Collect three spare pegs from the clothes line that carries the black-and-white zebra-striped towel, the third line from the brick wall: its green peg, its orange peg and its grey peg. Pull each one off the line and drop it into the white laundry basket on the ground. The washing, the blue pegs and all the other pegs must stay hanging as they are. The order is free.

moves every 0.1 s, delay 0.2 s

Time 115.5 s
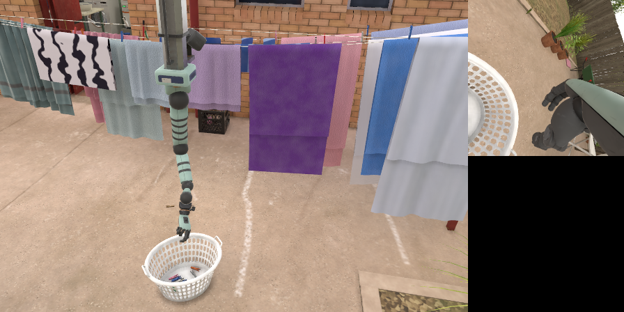C532 R426892639452586482551510415052t515513625i524580625m505580625r489540566l473538559e421790731

hold
hold
hold
hold
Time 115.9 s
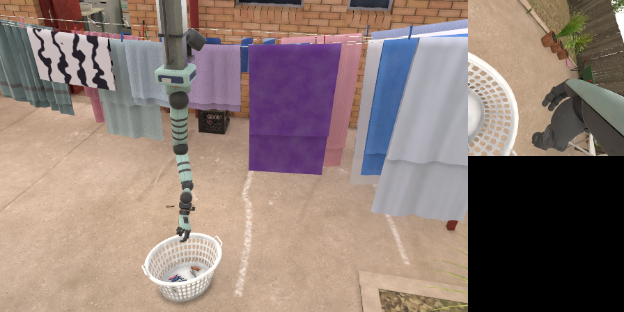C532 R426892639452586482551510415052t515513625i524580625m505580625r489540566l473538559e420790731

hold
hold
hold
hold
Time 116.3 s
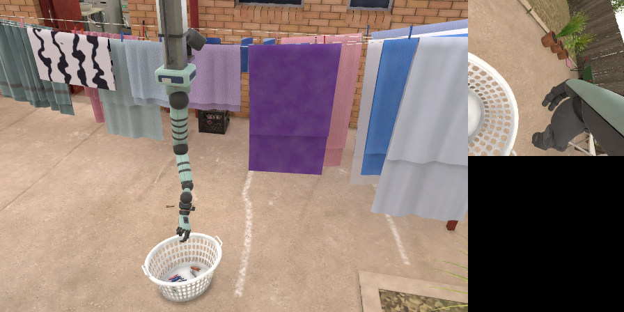C532 R426892639452586482551510415052t515513625i524580625m505580625r489540566l473538559e420790731

done
